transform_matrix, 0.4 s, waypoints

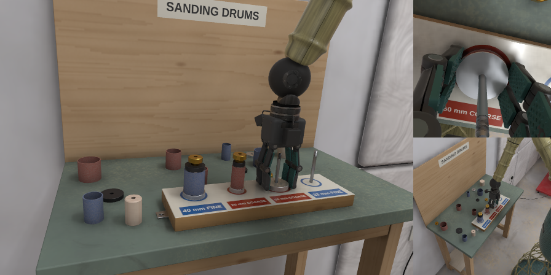R 551 -327 909, 0 0 -100, -47 -88 0, 54. Camera 198 245 1180, 69 -67 -27, -68 -73 5
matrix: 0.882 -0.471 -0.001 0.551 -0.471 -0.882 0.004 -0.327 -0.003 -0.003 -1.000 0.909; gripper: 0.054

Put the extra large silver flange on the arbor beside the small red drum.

matrix: 0.882 -0.471 0.000 0.551 -0.471 -0.882 0.002 -0.328 -0.001 -0.002 -1.000 0.907; gripper: 0.069
